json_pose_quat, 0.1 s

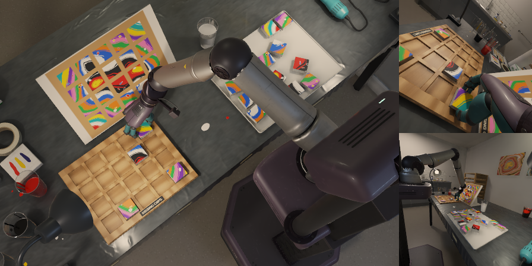R 487 370 31, 0 0 -100, -14 99 0, 45, tips 15 16 124, 24 76 125, 6 76 125, -10 42 56, -22 42 51. Base. Camera -64 463 1448, 29 -17 -94, -51 -86 0
{"arm": {"position": [0.487, 0.370, 0.031], "rotation": [0.000, -0.069, 0.998, 0.000], "gripper": 0.045, "thumb": [0.015, 0.016, 0.124], "index": [0.024, 0.076, 0.125], "middle": [0.006, 0.076, 0.125], "ring": [-0.010, 0.042, 0.056], "little": [-0.022, 0.042, 0.051]}, "base": [0.000, 0.000, 0.000]}

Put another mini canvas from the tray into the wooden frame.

{"arm": {"position": [0.488, 0.370, 0.030], "gripper": 0.031, "thumb": [0.015, 0.015, 0.124], "index": [0.024, 0.075, 0.125], "middle": [0.006, 0.075, 0.125], "ring": [-0.011, 0.042, 0.056]}}
